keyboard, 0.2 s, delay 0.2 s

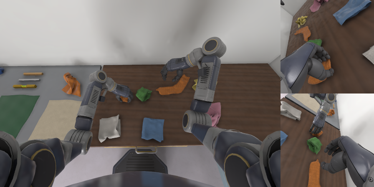R 158 477 398, -6 100 1, -96 -6 26, 30, tips 15 24 124, 22 70 126, 4 69 125, -12 70 121, -27 72 110. L -100 652 361, 0 100 0, -100 0 2, 32, tips 15 -24 124, 21 -70 125, 4 -70 125, -12 -71 122, -28 -73 109. Base. Head 0 57. Camera 1471, 0 84 54, 100 0 0

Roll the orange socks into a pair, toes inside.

L> f2 ring 0 1 0
